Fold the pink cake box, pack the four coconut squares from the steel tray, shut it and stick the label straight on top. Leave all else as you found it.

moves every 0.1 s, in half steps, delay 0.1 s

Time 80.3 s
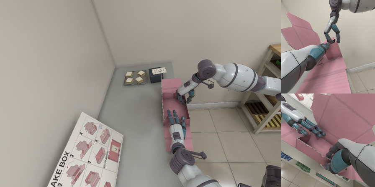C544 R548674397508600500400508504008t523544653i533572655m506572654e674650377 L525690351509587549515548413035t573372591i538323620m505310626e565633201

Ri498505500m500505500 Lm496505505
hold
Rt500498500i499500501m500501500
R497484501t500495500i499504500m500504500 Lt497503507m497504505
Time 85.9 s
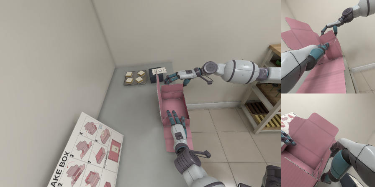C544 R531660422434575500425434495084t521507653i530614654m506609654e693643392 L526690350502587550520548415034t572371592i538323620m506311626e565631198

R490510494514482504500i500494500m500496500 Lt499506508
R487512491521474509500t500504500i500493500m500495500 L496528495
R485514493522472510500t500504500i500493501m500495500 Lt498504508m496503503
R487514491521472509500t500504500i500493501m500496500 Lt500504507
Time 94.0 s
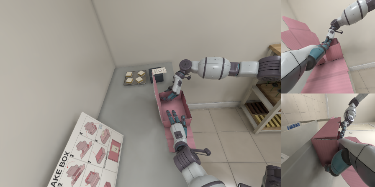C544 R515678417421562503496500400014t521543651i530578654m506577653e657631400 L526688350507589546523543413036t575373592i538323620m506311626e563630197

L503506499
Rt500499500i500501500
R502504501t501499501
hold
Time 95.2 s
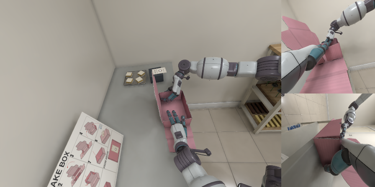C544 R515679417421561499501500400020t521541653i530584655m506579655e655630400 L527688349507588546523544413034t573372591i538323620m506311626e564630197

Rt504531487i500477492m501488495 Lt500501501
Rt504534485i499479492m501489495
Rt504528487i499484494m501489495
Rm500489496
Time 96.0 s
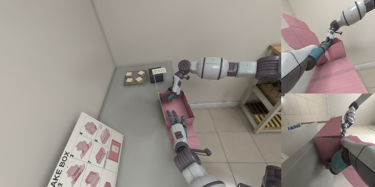C544 R515679417420560499501500400004t521550651i529573652m506574653e655630399 L527689349507589546523543413036t574373592i538323620m506311626e564630197

Lt498499500i500500499
R502518501 Lt501500500
Lt499500500
Rt505530486i500482493m501489496 Lt499500500
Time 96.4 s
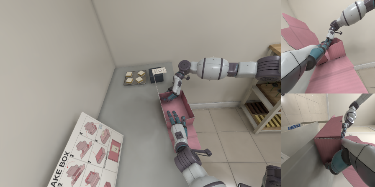C544 R515680417420561499501500400003t521550651i529573653m506574653e655630399 L527689349507589546523543413035t574372592i538323620m506311626e564630197

R502524501499500509500 Lt500500499
R502532501500500512500 Lt497499500
R502534501 Lt498499500
R502534501499498509500 Lt499499500
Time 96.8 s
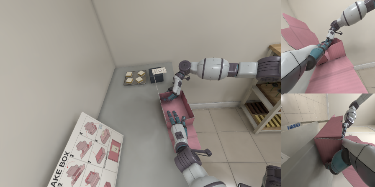C544 R515680417420560500500500400003t521550651i530573653m506574654e655631399 L527689349507589546523543413036t575373592i538323619m506311626e564630197

hold
hold
R502536501
R502540501t505525489i499485494m500491496
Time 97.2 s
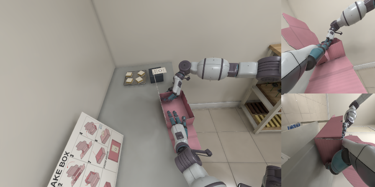C544 R515680417420560500500500400003t520550651i530573653m506574654e655630399 L527689349507589546523543413035t574372592i538323619m506311626e564630197

Rt505522491i499487495m500492497
R502540501t505520492i499489496m500493497
Rt505518493i500490496
Rt505517494i500491497
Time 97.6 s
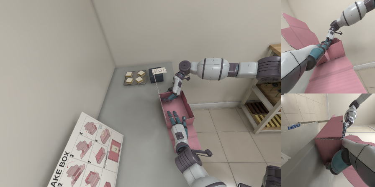C544 R515680417420561500500500400004t519549651i529573653m506574654e655630399 L528689349507589546523543413035t574372592i538323619m506311626e564630197

R502536501t506520492i500488496
R502518501t507528488i500483494m501490496e512508493
R502500501499498513500t507530487i500482493m501489496e518508497 L492498505500502500500
R509496504499504513500t507530486m500488495 L485498505500508500500
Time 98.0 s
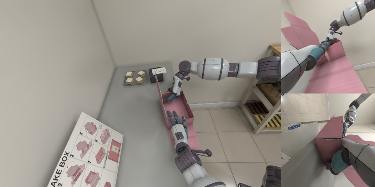C544 R515680417421561500500500400004t518549651i529573653m506574654e655630399 L527689349507589546523543413035t574372592i538323619m506311626e564630197

R521498504500512512500i500481492m500488495 L479500503500516500500
R526500505501518510500 L476496504500518500500
R525504502500518507500 L482502503500518500500
R516504501 L489504502500512500500
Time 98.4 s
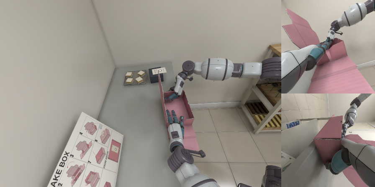C544 R519679418419558507492501400004t519550651i531573653m506575654e664634399 L523688350511589545514544411035t574372592i538323619m507311626e560629200

hold
R501506498499502502500
hold
hold
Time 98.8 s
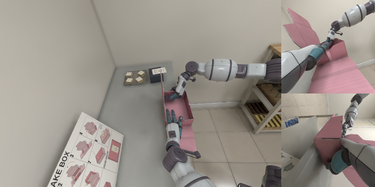C544 R520679419418556511487500401004t519550651i531573653m506575654e668635398 L522688350513589545509544411035t574372592i538323619m507311626e560629203

hold
hold
R500508500
L503506499
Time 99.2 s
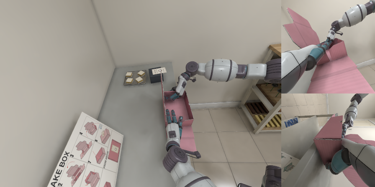C544 R520679419418557511487500401004t519550651i531573653m506575654e668635398 L522688350513589545510544411035t574372592i538323619m506311626e560629203

hold
hold
hold
R502508501 L516512501501494498500
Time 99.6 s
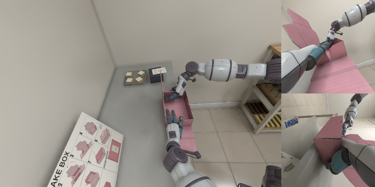C544 R520679419419557511487500401004t519550651i531573653m506575654e668635398 L522689350513589545510544411035t574372592i538323619m506311626e560629203

L529522502501490498500
R502510501 L535528501500488500500
L533528504500488500500e506502487
L523524512
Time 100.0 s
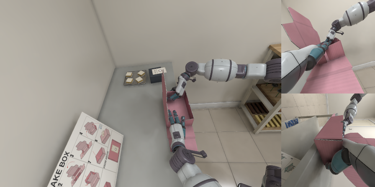C544 R520680419419558511487500401004t519550651i531573653m506575654e667635398 L526690351510588547516545412035t573372591i538323619m506309624e562630201

L513514520497498498500t501502502
L514498519497500491500m500503504
R499506502 L513478509499500487500m500504505
L498458484499500490500
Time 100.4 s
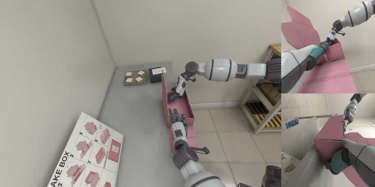C544 R521680419419558510487500401004t519550651i531572653m506575654e667635398 L530690354514587548522544413035t571372592i538323619m506310625e562630201

L480444461500498493500t501500500m500501501
L473446447500500493500m500499499
L471454446
L468460446499500497500
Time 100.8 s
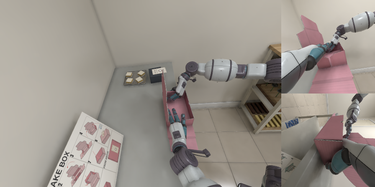C544 R521680419419558511486500401004t519550651i531572653m506575654e668635398 L526679345518586548525543413035t573372592i538323619m506311627e560625194

L473466447m500499499
L500480441m499499499e507472445
L534490436m498499498e517472433
L551498433e523476427
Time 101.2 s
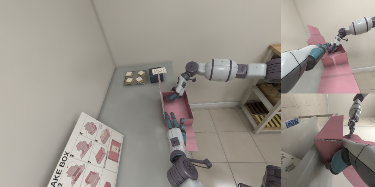C544 R521680419419558511486500401004t519550651i531572653m506575654e668635398 L524672333518586548525543413035t573372592i538323619m507310626e559619183

L551498440m499500500e523478434
L532500466e515486462
L508500491m500500501
hold
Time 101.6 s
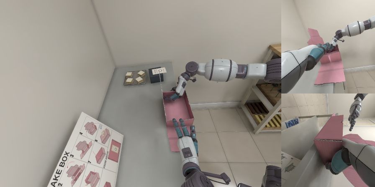C544 R521680419419558511486500401004t519550651i531572653m506575654e668635398 L533671322517586548525543413035t573372592i538323619m506310626e564614170

Rt506530486m500487494
hold
L500500500
Lt503502501i499502503m500501500
Lt519520512i497512513m500508507
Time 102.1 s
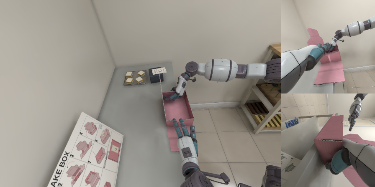C544 R521680419419558511486500401004t519549651i531572653m506575654e668635398 L533671322518586548525543413035t573372592i538323619m506310626e564614170

Lt526555535i495526524m500527520
Lt502589552i494537527m500540522
Lt451609550i495535521m500539517
Lt427591528m500529510
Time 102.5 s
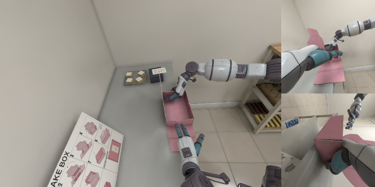C544 R521680419419558511486500401004t519550651i531572653m506575654e668635398 L533671322518586548525543413059t598422625i533347642m506337645e564614170

Lt447552507m500519505
Lt471524496m500511502
Lt488509497i500501501
hold
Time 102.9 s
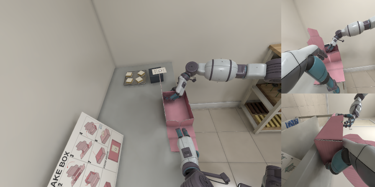C544 R521680419419558511486500401004t519550651i531572653m506575654e668635398 L533671322518586548525543413119t526512653i530370653m506369655e564614170

R499508502500502504500 L501500503499496502500t497498500i500503501m500503500
R496508502501506503500 L503494507497488505500
R496506502502510504500t504523490i498486494m501490495 L505486510496484507500t500497501i500501500m500501500e509504494
Rt501508497i499495498m500496498 L507482514496482509500t500497501i500498499e539538499
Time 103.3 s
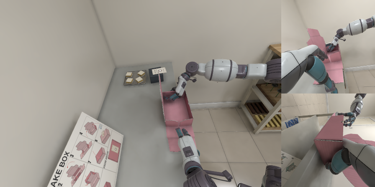C544 R520680419420558514484500401004t519549651i531572653m506575654e668635398 L533670323513587547529542414118t521512652i530375655m506372654e563613169

R500504500500502504500t500499500i501500500m500501500 L509484513496480509500t500494502i500499500m500501500e560564503
R506480499496500500500i501501500 L507482512497478512500t501500500m500503500e569572511
R514452497491498492500 L506482513495476511500t500496501i500498499m500502500
R517428499491496487500t500501500 L505478515495476511500t500501499i500497499
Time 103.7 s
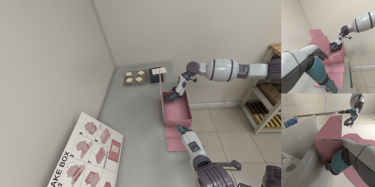C544 R521679419421559514482499402008t519547651i531574653m506576654e670636399 L534667326502589546537542417113t521507654i530375655m506373654e574624170

R518434497490496486500t500499500i500502500m500502500 L509482513495476511500t500499500i500501500m500503500
R516446494486502484500t501492500i500507501m500506500 L509486513494476513500m500501500
R513456491485506483500t502484500i500512501m500511499 L506484513494476513500t500490502i500508502m500504501
R509470487484512485500t502482501i499515501m500512500 L507484514494478513500t500499500i500501500m500502500
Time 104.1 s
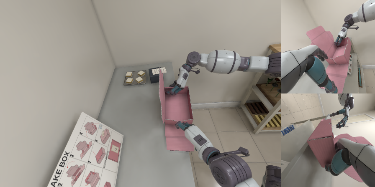C544 R525663418428569508481492402017t519542652i531578653m506581654e671630405 L535662329486590542549543424110t521507654i530376655m506375654e589639177

R505482482481520485500t502488501i499510501m500506500 L507484514495478511500t500498500i500501500
R504490479479524484500t501495501 L507482514495476511500t500490501i500506501m500504500
R503492481481526485500i500500501 L509482515494476513500t500501499i500499499m500502500
R501496479481528485500i500498500 L507484514494476513500t500501499i500501499m500503500
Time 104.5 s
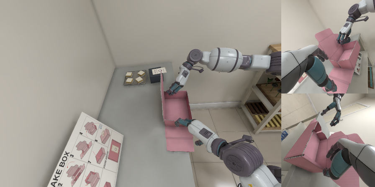C544 R526660414437577508468483407041t521528653i530590655m506589654e673629406 L535658331474589537557545431102t521501654i530380656m506378655e602650188

R502498478479528484500 L507486514492478512500
R502494478481526485500e512500500 L508484517494478510500t500499500i500499500
R501494479481526485500 L508484517495478511500t500492501i500504501m500504500
R501496479481528485500 L508484517494476513500t500499500i500502500m500502500
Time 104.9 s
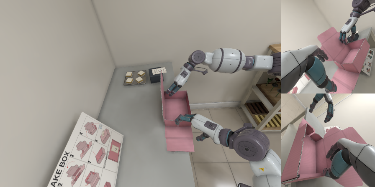C544 R527659409449586508445474421041t521528653i530588655m506589654e675630406 L536654334460587527565548441100t521501654i530380655m506381655e615658202

R504500479481528485500 L509486515492476512500t500498500i500501500
R502500482483528486500 L509486515494478510500t500490500i500506500m500504500e525514557
R501506487483528486500 L509488515494478510500t500502499i500500499m499500500e499506538
R499514487485530486500 L507494512495478511500t500499500i500501500m500501500e492502528
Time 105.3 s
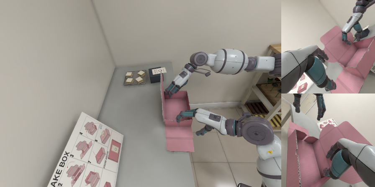C544 R529659405461592505426472439041t521528653i530588655m506589654e676631405 L537650337449585516570551451088t521493654i530385655m506385655e624662216

R497516491490532486500 L508496510500480512500t500504499i500498499m500501500e489500517
R498526492493532486500 L514510504502480511500t500501500i500499500m501500500e491500503
R499530494493534486500 L514518500504482512500t500496500i500503500m500501500e492498495
R498528496491534487500 L516524498506484513500t500499500i500501500e491496487
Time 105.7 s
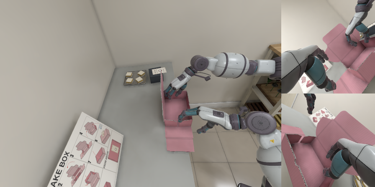C544 R528664403472596505411476461041t521528653i530588655m506589654e676634402 L539650338440580508572558463092t521497653i530384655m506385655e622662220

R499530494493534488500 L516532494509484513500t500498500i500504500m499504500e492496483
R499530494494534487500 L518540490512484515500t500497500i500502500m500502500e509500482
R496530495493534486500 L520544487514484516500t500486500i500509501m500505500e530504486
R498530496493534486500 L523546486515486514500t500501500i500501500m500501500e540504490
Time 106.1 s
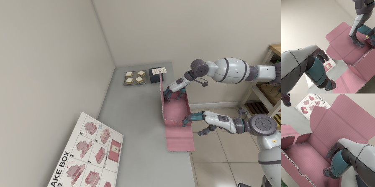C544 R528670402483598504402484486040t521528653i530588655m506589654e674639395 L542657336431572506569568476085t522493654i530388655m506388655e622662216

R499530497495532485500 L523548486513486513500i500500499m500501500e538504493
R498528496495532485500 L522548488515486514500e532502499
R497528498494532487500 L521546490513486513500
R497520498497522491500 L513530491508490510500
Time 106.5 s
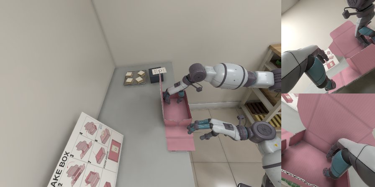C544 R529676401494600501401494512040t521528653i530588655m506588654e669643388 L547667333423564506563577492085t521494654i530389654m506389655e630663214

R501510498
L500502500500500500500
hold
R500502500
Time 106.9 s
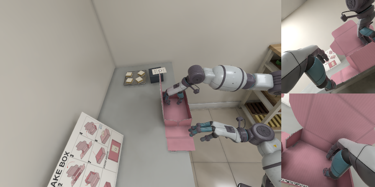C544 R529678401497600500402497518040t521528653i530588655m506589654e667644385 L548669332421561506561579495085t521495654i530389654m506389655e632663215

hold
R499498502 L498498499
R499496502 L497496501
R497496501 L497496501
